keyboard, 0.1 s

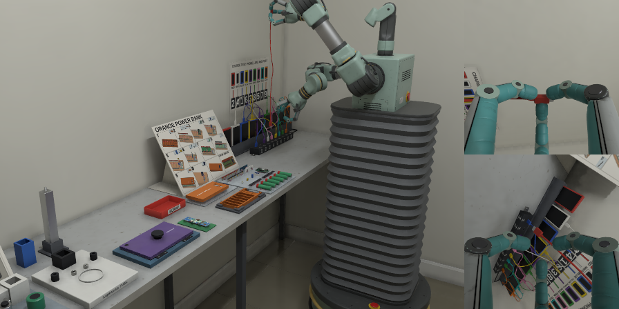R 231 440 2102, -62 68 39, -57 -73 37, 36, tips 0 -26 133, 22 12 133, -22 13 133. L 172 -26 2141, -84 -7 54, -22 -86 -45, 16, tips 0 16 132, 14 -7 132, -14 -8 131. Base. Camera 679, 0 29 96, 100 0 0

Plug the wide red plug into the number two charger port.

R> x1 L> x15
